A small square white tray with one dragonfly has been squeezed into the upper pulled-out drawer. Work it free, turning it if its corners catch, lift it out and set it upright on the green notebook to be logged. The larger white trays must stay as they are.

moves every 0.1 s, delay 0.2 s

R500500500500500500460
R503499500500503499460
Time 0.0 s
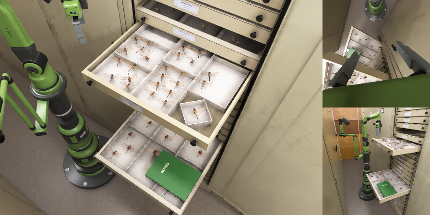C556 R428657443500600500482500598104

R507499499501507498460
R515497497502514497460
R523496495504522496460
R530495493505529494460
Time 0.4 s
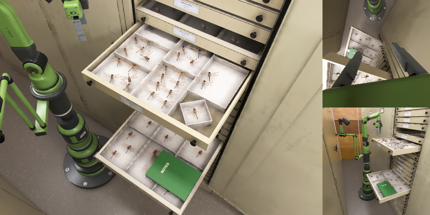C556 R430656443502600501488499599078

R533494491506532493465
R534493490507533493500
R534494489508533494500
R534494488509533494500
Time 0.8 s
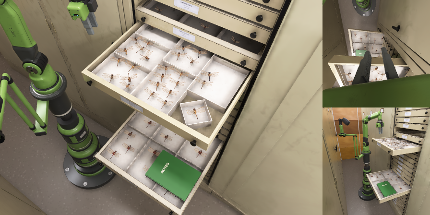C556 R441654440511599505526492596022

R533494487509533494500
R533494486510532493500
R533495485510532493500
R533494483511532494500
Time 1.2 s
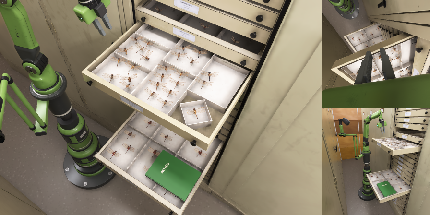C556 R455652435522597510564478573022

R533495481512532494500
R532495480513532494500
R532495479514531494500
R532495477514531494500
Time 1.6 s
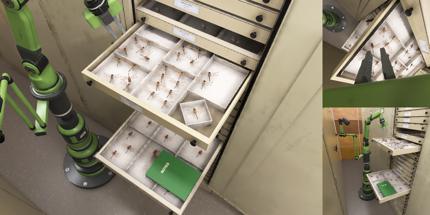C556 R466650428533594512584465540022

R532496475515531493500
R532497474515530493500
R532498471516530493500
R533499469517529494500
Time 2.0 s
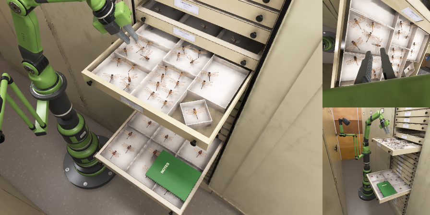C556 R480648418548587512588453489022

R532500468518529493500
R531501466518529493500
R530502464519529492500
R529504462519527492500
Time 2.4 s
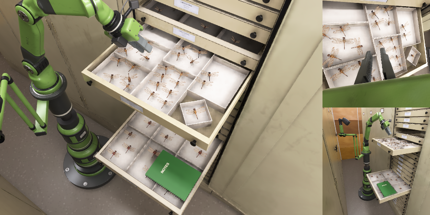C556 R493648405560579510570454445022

R529507460520527492500
R528510458520526492500
R527512456521526491500
R524513455521526491500
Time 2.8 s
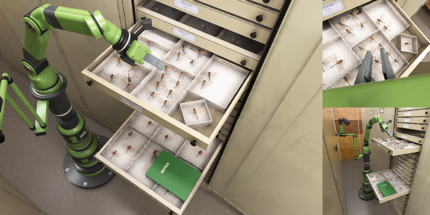C556 R504650390571570506539468414022

R521512457520524491500
R516511464516519493500
R510508473512514494500
R505504485507508496500
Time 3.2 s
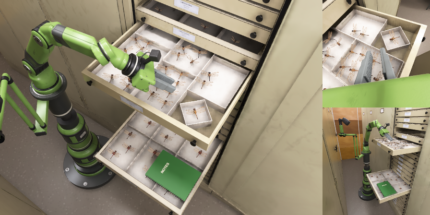C556 R513655373580561498504492400022

hold
R501500499500501500500
hold
hold
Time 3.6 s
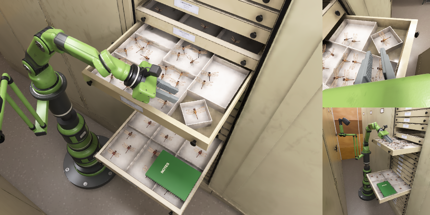C556 R515657367582557496494501400022

R504504501500499500500
R510508502500498501500
R516513503500498501500
R519514503500498501500
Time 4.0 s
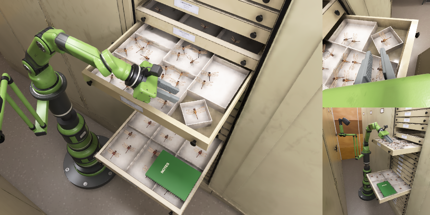C556 R516657367582557496495500400022

R519514502500498501500
R517513501
R513509500
R509506500
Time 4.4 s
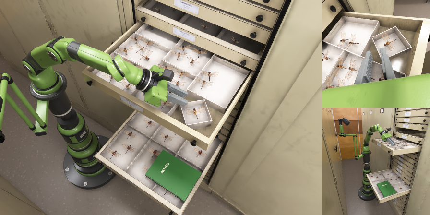C556 R522662368581559498497500400022

R505503500
hold
hold
hold
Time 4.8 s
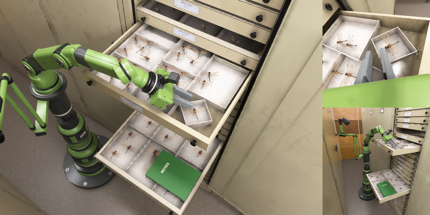C556 R526665368581559498498500400022

R500500500500500500478
hold
hold
hold
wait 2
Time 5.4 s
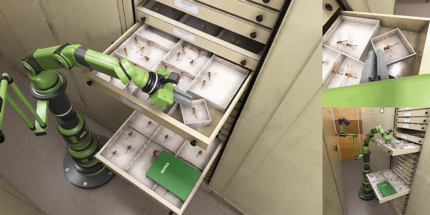C556 R526665368581559498498500400002

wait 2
R501499500500501500500
R503498500500503500500
R505496501500507500500
R506493501500511500500
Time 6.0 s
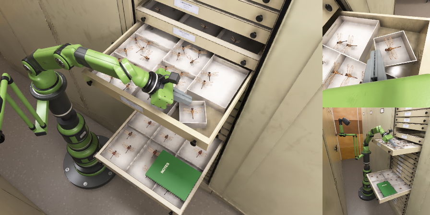C556 R526665368581559498497500400000

R504487502500513500500
R500481503499513500500
R494476505499513500500
R490475507500510500500
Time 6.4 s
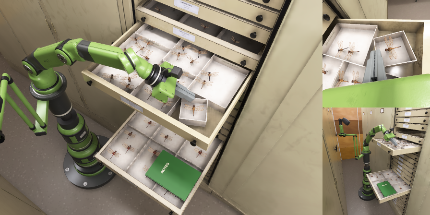C556 R528661369579559486482500402000

R489479507500507500500
R492485506500505500500
R495491503
hold
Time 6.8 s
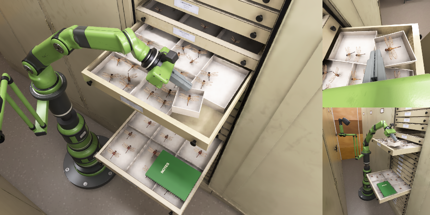C556 R525652371577559476470500405000

hold
hold
R496500494
R491500486
R482500474500499500500
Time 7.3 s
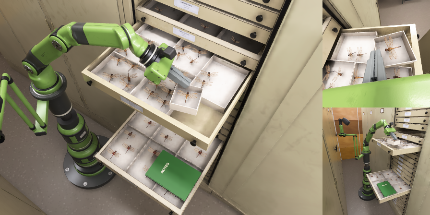C556 R524651372577559474468500405000

R476501464500498500500
R470500457
R467501455500498500500
R463501456
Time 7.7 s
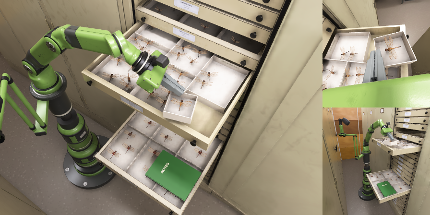C556 R518651363577559475470500405000

R462503458500498500500
R464507462
R467514465
R477527474500499500500
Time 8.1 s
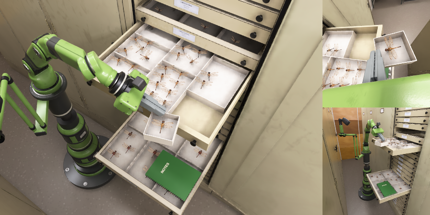C556 R503651346578559477472500404000

R488539482
R497550489
R502555493
R504559495
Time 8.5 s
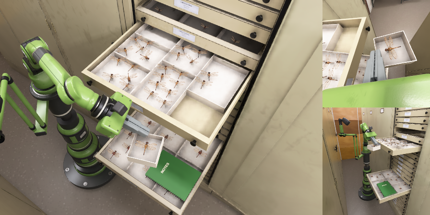C556 R494661335578558479474500404000

R504559495
R504558495
R504559495
R504558495
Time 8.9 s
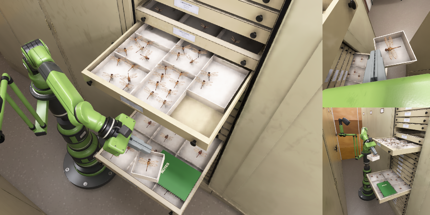C556 R495683332578558479474500404000

R504558495
R504557496
R506557498500499501500
R510554505500495501500
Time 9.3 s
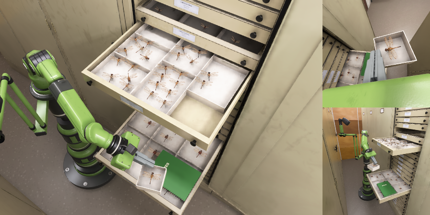C556 R496707330578559479474500404000

R514548514500491500500
R517543525500486500500
R520539533500483500500
R519538537500481500500
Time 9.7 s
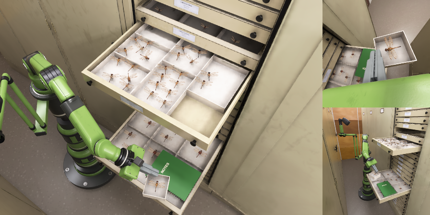C556 R500728332579559484480500402000

R517538538500481499500
R514540537500481499500
R511543536500483500500
R507545533500485500500
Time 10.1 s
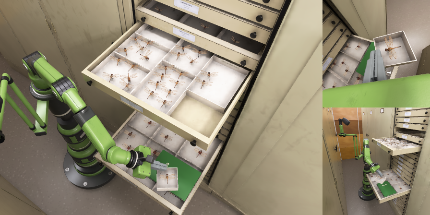C556 R508744346581559503504500400000

R505543529500488500500
R502534522500491500500
R501523515500494500500
R501511507500497500500
